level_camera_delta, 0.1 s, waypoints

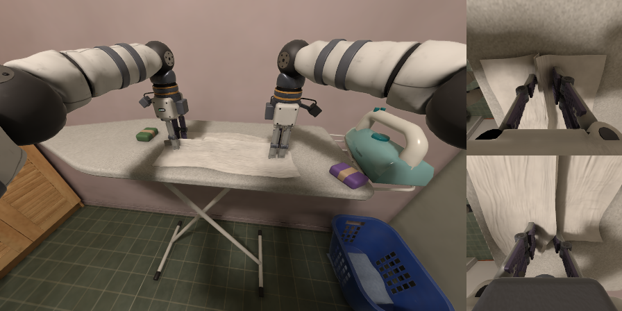R 129 253 388, 0 100 1, 15 -1 99, 30. L -177 254 437, 0 100 0, 15 0 99, 29. Camera 1154, 0 57 82, 100 0 0

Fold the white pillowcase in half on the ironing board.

R501506501500500500499 L500504501500500500499
